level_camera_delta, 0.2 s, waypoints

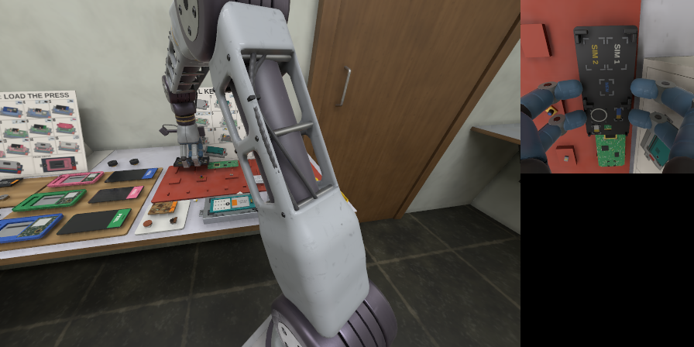R -247 330 572, -3 100 2, -15 -2 99, 47, tips 18 -32 131, 18 31 131, -18 31 130, -18 -31 131. Base. Head -41 34. Camera 368, 0 56 83, 100 0 0

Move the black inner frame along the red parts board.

R477509497500498500485t500503499i500495499m500495499r500505499 B500500500
